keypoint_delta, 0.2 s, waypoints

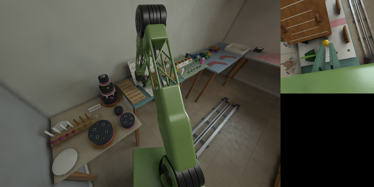R 114 692 818, 50 79 36, 59 0 -81, 13. Base. Camera 1633, 0 71 70, 100 0 0

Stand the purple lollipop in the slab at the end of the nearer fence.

R530454511498503496497503496 B500500500
